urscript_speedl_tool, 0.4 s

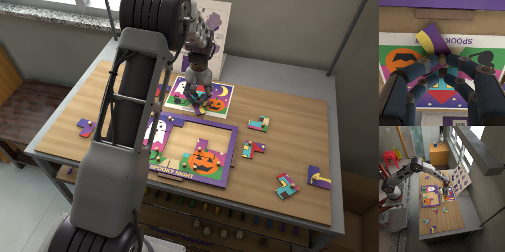R 27 758 746, 0 100 0, -98 0 22, 10, tips 19 -12 146, 18 14 146, -18 11 147, -18 -13 146. Base. Camera 1677, -1 78 63, 100 1 0

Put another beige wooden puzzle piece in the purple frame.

speedl(in_tool([0.000, 0.000, 0.000, 0.00, 0.00, 0.00]), a=5)
rq_move(255)
set_thumb([-0.001, 0.016, -0.008])
set_index([0.000, -0.023, -0.010])
set_middle([0.000, -0.031, -0.013])
set_ring([0.000, 0.023, -0.010])
set_base([0.000, 0.000, 0.000])
